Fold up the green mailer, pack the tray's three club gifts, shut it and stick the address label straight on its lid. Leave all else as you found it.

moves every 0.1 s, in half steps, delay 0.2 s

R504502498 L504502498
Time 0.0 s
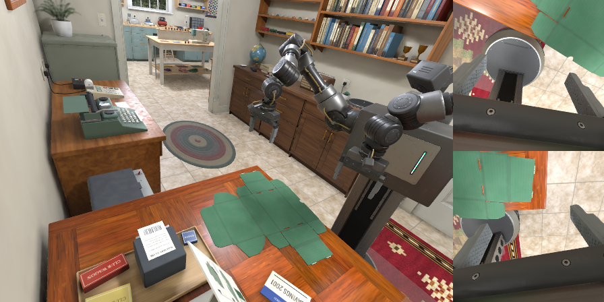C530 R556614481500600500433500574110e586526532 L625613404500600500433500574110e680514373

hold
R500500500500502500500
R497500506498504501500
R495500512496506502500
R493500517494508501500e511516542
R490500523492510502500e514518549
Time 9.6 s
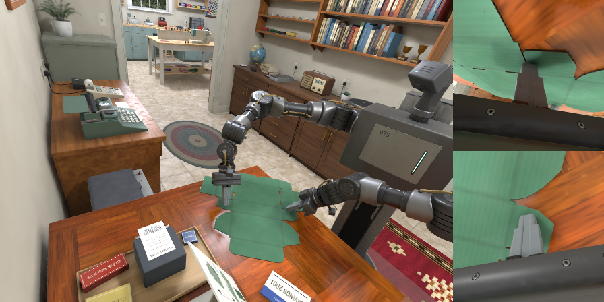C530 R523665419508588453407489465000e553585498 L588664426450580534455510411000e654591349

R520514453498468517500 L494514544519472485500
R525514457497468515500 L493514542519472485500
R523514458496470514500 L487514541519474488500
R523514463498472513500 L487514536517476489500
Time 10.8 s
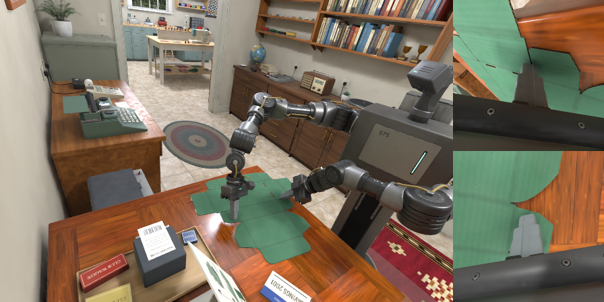C530 R530664405508588454433471432000e554583487 L585664441451580534493536407000e649597360

R560448482504504491500 L536450445522466482500
R588480474507508487516 L548482425529452473512
R599498468508508485500 L552502414532446470500
R600502470508508485509 L553504411532444470507
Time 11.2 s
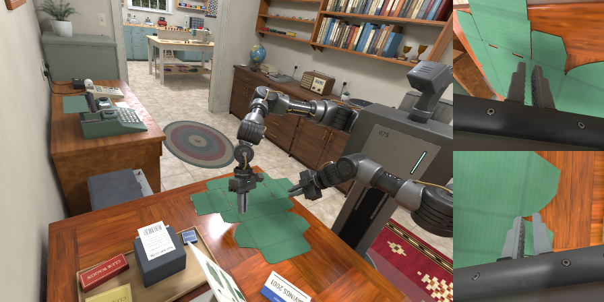C530 R542653401512589455429476434022e554576487 L591653430453581535520548415018e654592349

R600498472508508485500 L556502414532444470500
R602498471508508485509e501496486 L556502414529444469507
R601498469508508485500e503494480 L554502415529444469500
R600500470509508484510e505500475 L554502413529442469507
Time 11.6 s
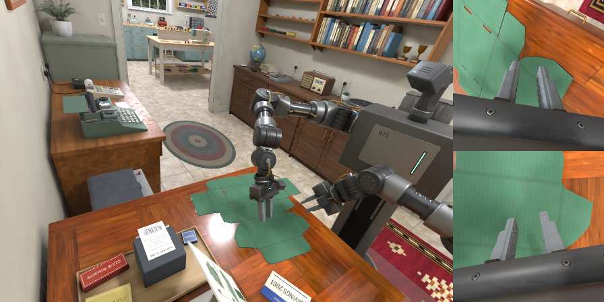C530 R560653395518589458423486437038e555577483 L601652414457583535556555439031e663595337

R600500470509508484500e505502475 L554504413529442469500
R600498472508508485509e507500474 L554502415527442470507
R602498471508508485500 L554502415527442470500
R594498473509506486500 L554502415527444470507
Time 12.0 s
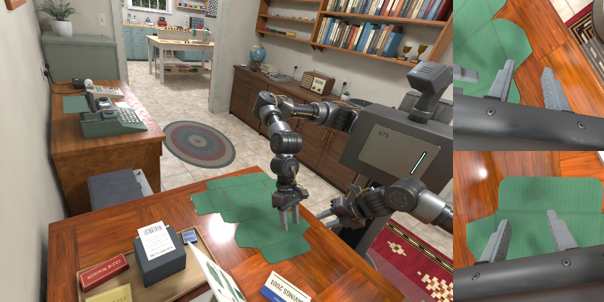C530 R581652389526589462419499442057e556577474 L612652396461585535586547481045e677597324

R559500483507504492500 L553502416524444469500e553478468
L553502416524442469507
R502502499499500498500 L553500416523440470500
L549500422521446471500
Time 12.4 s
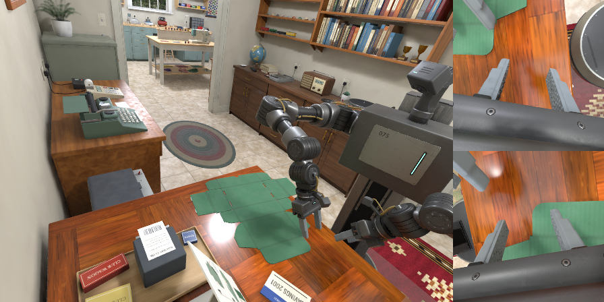C530 R596652384531589466416508446060e559578464 L624652376466587535592523533060e697597311

L532502449513466482500
L512504480
hold
L500504500500500500500
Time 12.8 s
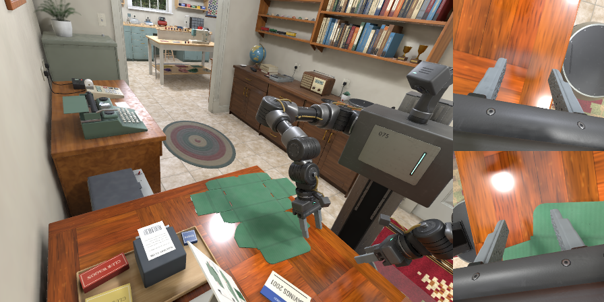C530 R596651384532588465417508445060e559578464 L631651365468588535582507557060e707597308

hold
Re493492522 L501502497e474484507
R502496499e493486522 L501496497e474478507
R502488499e493480522 L500488500e474472507
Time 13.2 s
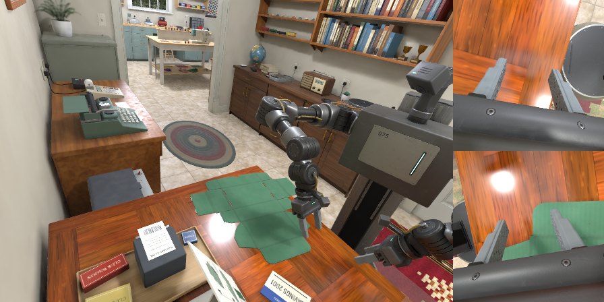C530 R596651384532588465417508445060e559578464 L631652365468588535582507557060e707597308

R502478499e493474522 L502480499e477466508
R502468499e493464522 L502470499e477456508
R501458497e493454522 L502460499e474444507
R502454499e494450523 L502452499e474440507
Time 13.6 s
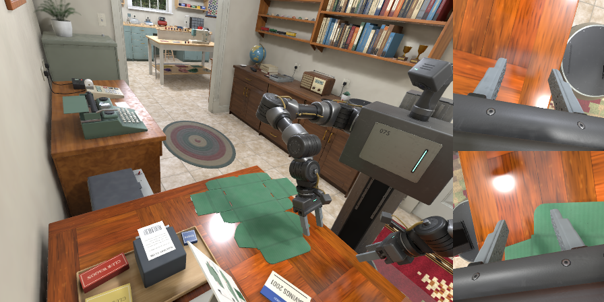C530 R596646384532588465417508445060e559573464 L630647365468588535582507557060e707592308

R502460499e492456524 L502458499e474446507
R500462500e492458523 L501462497e474448507
R499462498e492456523 L501464497e474448507
R501456497e493450522 L501458497e474442507
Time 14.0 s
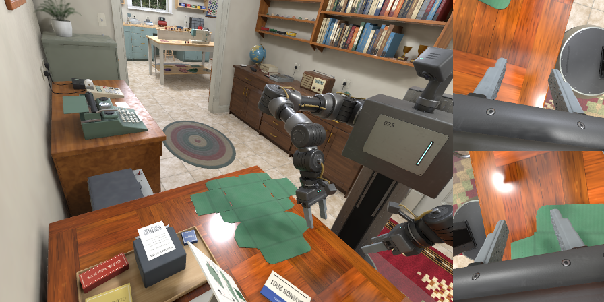C530 R596637385532588465417508445060e559564464 L631637365468588535582507557060e707582308

R502456499e493452522 L502458499e474442507
R502456499e492450523 L502456499e474442507
R502458499e492450523 L502458499e474442507
R501458497e493450522 L501458497e472442508
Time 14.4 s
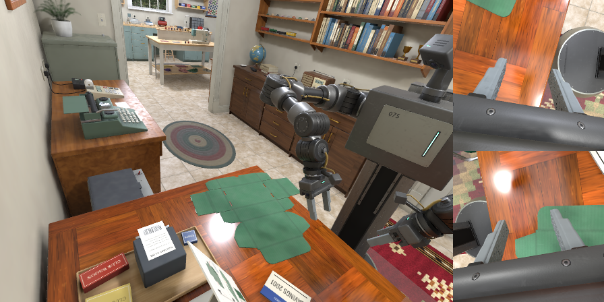C530 R596628385532588465417508445060e559557464 L630629365468588535582507557060e707575308

R501458497e492452523 L501458497e472442508
R502456499e492450524 L502458499e472440508
R502454499e492448524 L502456499e472440508
R502454499e492448524 L501454497e472440508
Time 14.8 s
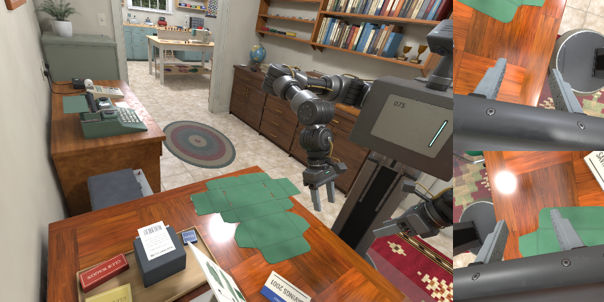C530 R596618384532588465417508445060e559545464 L630618365469588535582507557060e707563308

R501454497e492450524 L501454497e472440508
R501458497e492452524 L502458499e472442508
R502462499e492454524 L502462499e472446508
R502458499e492454524 L501460497e472444508
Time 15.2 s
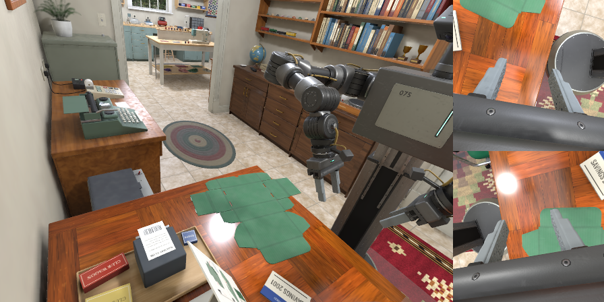C530 R596608384532588465417508445060e559535464 L630608365468588535582507557060e707553308

R502456499e492452524 L501458497e472444508
R501456497e492450524 L502458499e471442509
R502460499e492452524 L502460499e471444509
R502468499e492456524 L501466497e471448509
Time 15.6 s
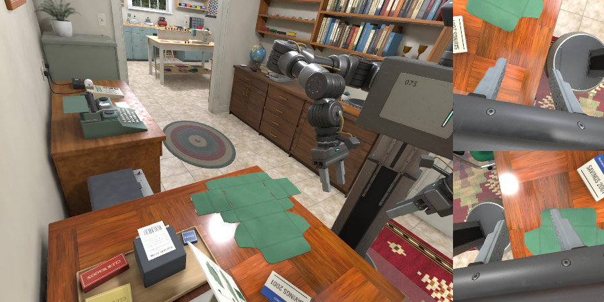C530 R596599385532588465417508445060e559528464 L630599365468588535582507557060e707546307

R502478499e491466525 L501478497e472458508
R501486497 L501488497
hold
hold
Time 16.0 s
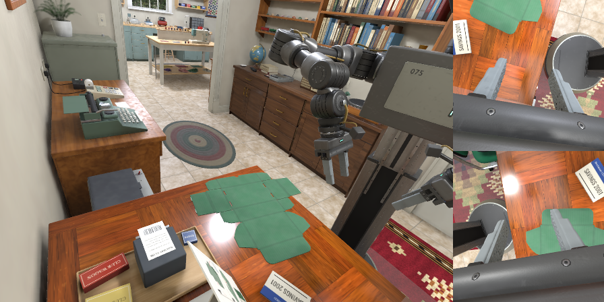C530 R596592385532588465417508445060e559519464 L630593365468588535582507557060e707537308

hold
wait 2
B500500498
B500500493
B500500486
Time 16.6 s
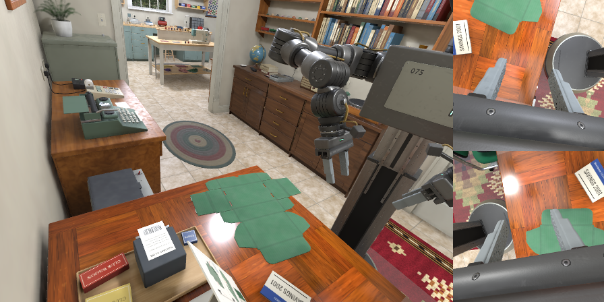C530 R596592385532588465417508445060e559519464 L630592365468588535582507557060e707537308

R502502499 B500500479
R500502500 B500500473
B500500467
R500502500 L500502500 B500500461
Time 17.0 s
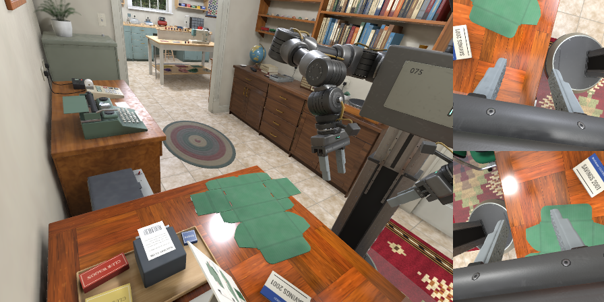C530 R593592389530588464414508449060e560519472 L626592368470588536584507553060e699537308

B500500456
B500500450
B500500445
L500502500 B500500440
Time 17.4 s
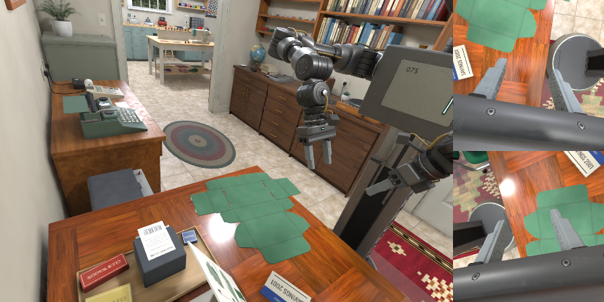C530 R585592403525588461409508460060e563519491 L616592379475588540590507543060e679537310

B500500435
R500502500 B500500430
B500500427
L502502499500502500500 B500500424
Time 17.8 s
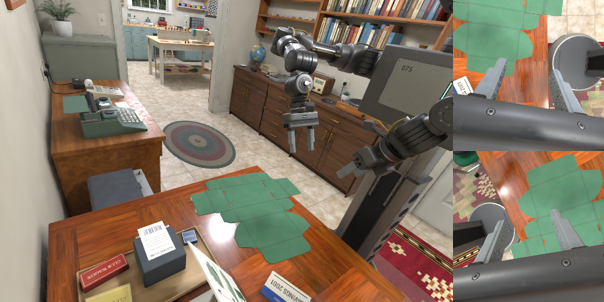C530 R578592423519588457404508475060e568519510 L604592394481588543596507528060e659537315

R502500499 L502502499 B500500420
B500500418
B500500416
B500500413
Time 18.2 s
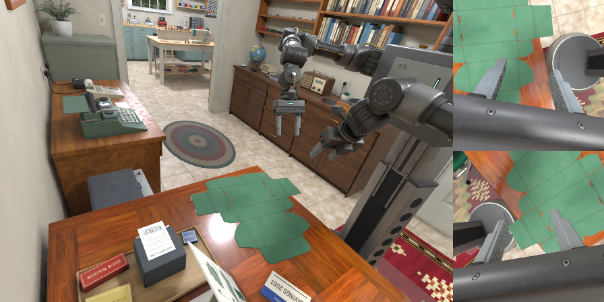C530 R573592456508588454400508500060e588519546 L592592421493588547600506502060e621537333

B500500413
B500500413
R512496498501502502500 B499500412
B499500413
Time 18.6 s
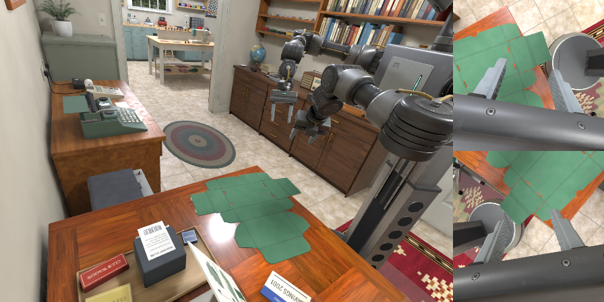C530 R576593489496588453404509525060e615518574 L585593451505588547597506477060e592537358

B500500415
B501500415
B501500416
B500500419
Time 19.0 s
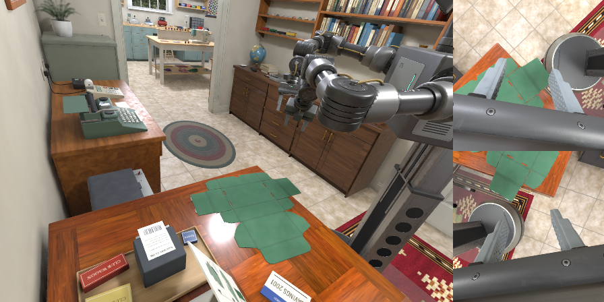C530 R587592514485589456412508546060e641519590 L586593474516588545590507456060e575536384

B500500422
B500500427
B500500431
B500499434
